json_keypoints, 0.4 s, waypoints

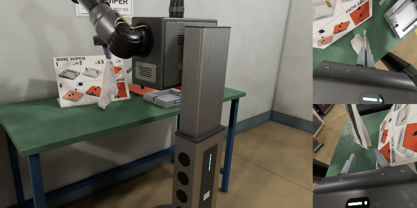R 501 -138 181, 0 88 -47, 100 0 0, 56. L 493 34 287, 0 -23 -97, -88 -46 11, 2. Base. Camera -686 864 481, 66 -68 -31, -71 -70 2
{"right": {"points": [501.1, -244.3, 238.0, 463.2, -138.3, 181.6, 539.4, -138.5, 181.4]}, "left": {"points": [493.1, 61.8, 403.5, 483.3, 29.2, 287.9, 503.0, 39.5, 285.5]}, "base": [0.0, 0.0, 0.000]}

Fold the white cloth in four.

{"right": {"points": [501.1, -244.0, 238.0, 463.2, -138.0, 181.6, 539.4, -138.2, 181.4]}, "left": {"points": [487.1, 62.1, 406.2, 476.4, 30.3, 290.5, 497.4, 32.4, 289.9]}}
